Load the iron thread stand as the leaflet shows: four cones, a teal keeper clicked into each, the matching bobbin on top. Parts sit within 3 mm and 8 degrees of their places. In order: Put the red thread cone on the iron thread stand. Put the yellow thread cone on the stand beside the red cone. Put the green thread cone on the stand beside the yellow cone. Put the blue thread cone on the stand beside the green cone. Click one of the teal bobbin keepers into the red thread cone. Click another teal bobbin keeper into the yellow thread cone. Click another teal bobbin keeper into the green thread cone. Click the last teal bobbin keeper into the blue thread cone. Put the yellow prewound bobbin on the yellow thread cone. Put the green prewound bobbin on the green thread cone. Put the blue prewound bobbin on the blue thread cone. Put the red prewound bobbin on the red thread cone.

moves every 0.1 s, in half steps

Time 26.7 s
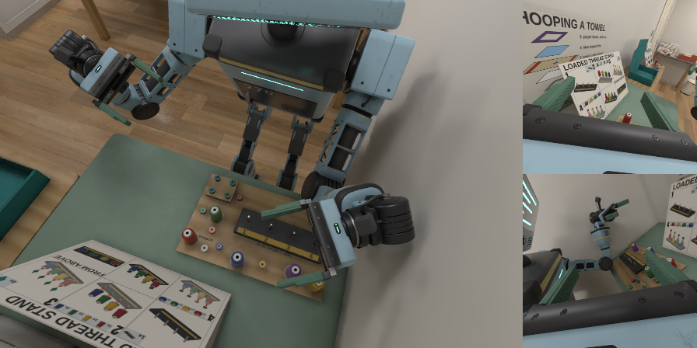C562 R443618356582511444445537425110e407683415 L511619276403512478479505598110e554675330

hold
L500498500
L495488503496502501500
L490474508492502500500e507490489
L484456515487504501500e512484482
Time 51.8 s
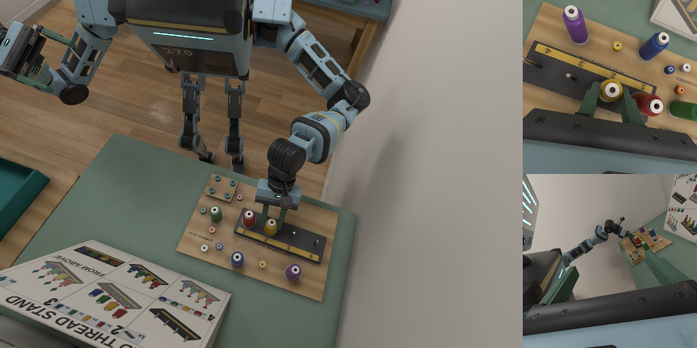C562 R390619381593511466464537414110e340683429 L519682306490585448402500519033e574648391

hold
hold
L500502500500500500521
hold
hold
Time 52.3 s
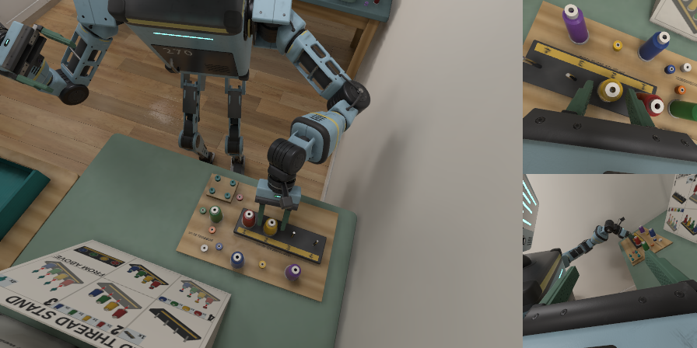C562 R390619381593511466464537414110e340683429 L519683306490585448402500519054e574649391

hold
L500490500
L500474500
L487454501500502500500
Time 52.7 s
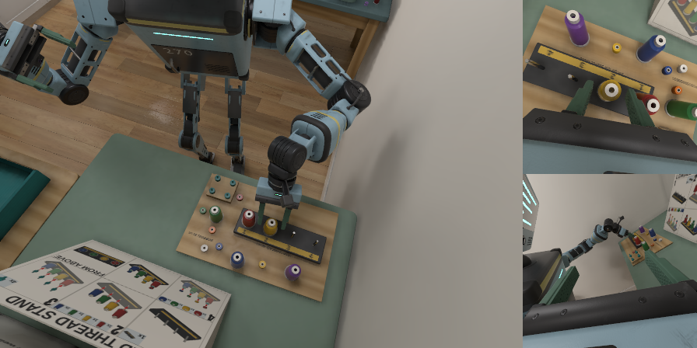C562 R390619381593511466464537414110e340683429 L519680306490585448402500519054e574648391

L468438507502506500500
L441444515502510498500
L417464520502512498500e463488463
L400488522502512498500e456496461
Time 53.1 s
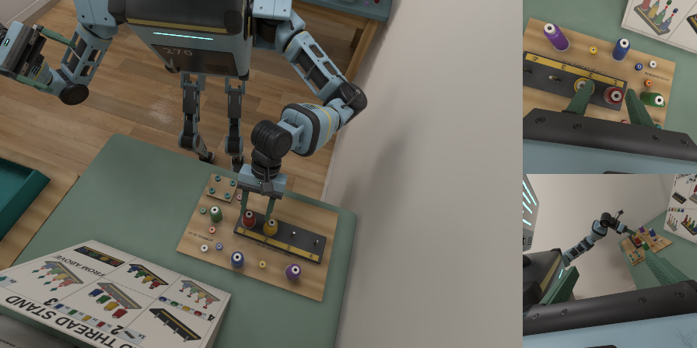C562 R390618381593511466464537414110e340683429 L504669309487586450403500526054e569645385

L397502521502512498500
L400512522504512499500
L409516520502512500500
L429522516502510500500
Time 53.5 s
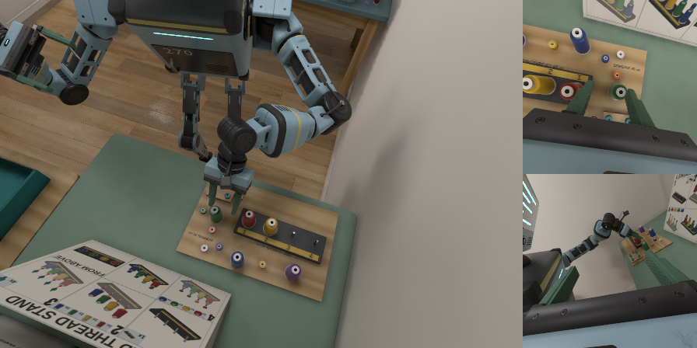C562 R390619381593511466464537414110e340683429 L484672314483587453406500534054e557646378

L454524512502506500500
L478520505500504500500
L493510503500502500500
hold
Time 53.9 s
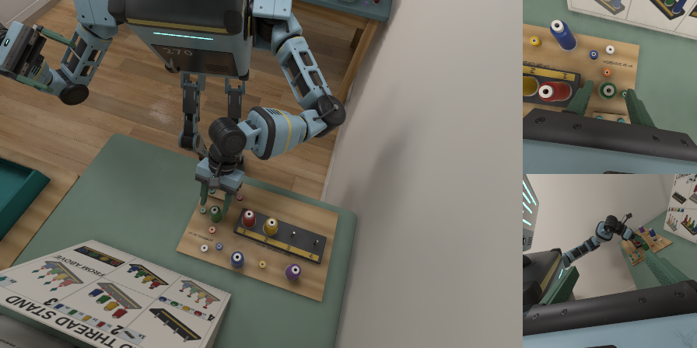C562 R390619381593511466464537414110e340683429 L479675315482587454407501537054e554649376

L500500500
hold
L500510498
L500528500
L500544500
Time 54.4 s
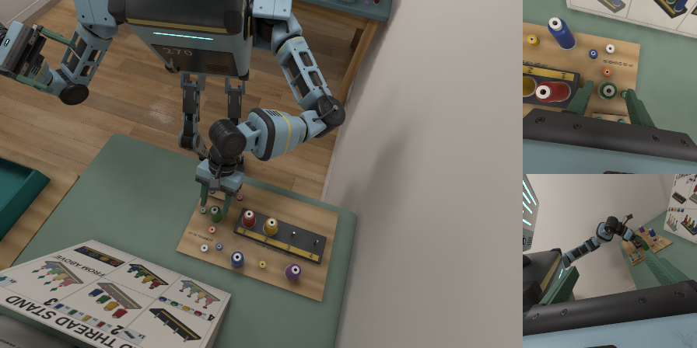C562 R390619381593511466464537414110e340683429 L479678315482587454407500537054e554650377

L500550500
L500542500
L502524500
L500510500
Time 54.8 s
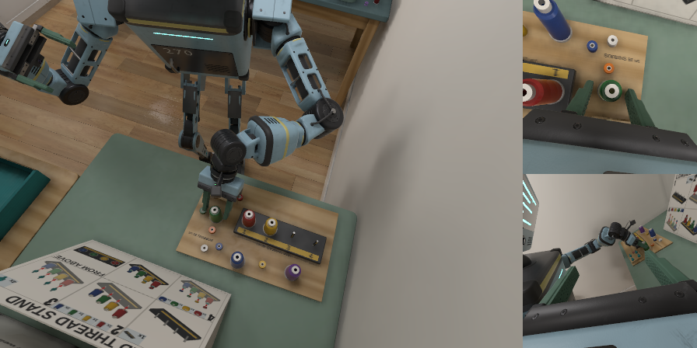C562 R390619381593511466464537414110e340683429 L479686315482587454407500537054e554654378

hold
hold
L500498500500500500460
L500498500500500500460
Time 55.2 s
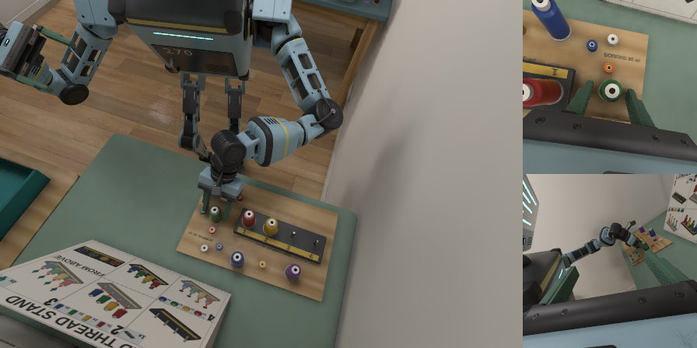C562 R390619381593511466464537414110e340683429 L479687315482587454407500537052e554654378

L500500500500500500460
L500500500500500500463
hold
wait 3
L500482500
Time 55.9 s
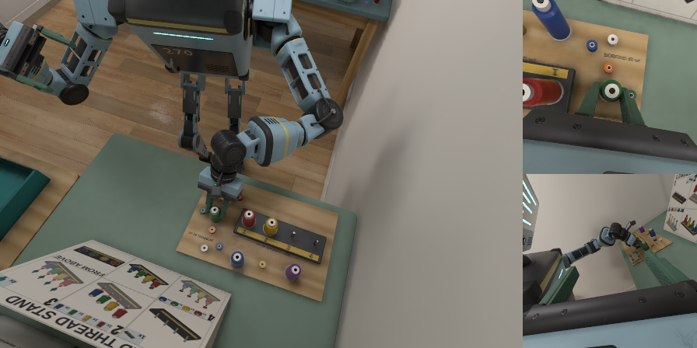C562 R390619381593511466464537414110e340683429 L479686315482587454407500537034e554654378

L502460500
L509432498
L520416494500498500500
L542416489
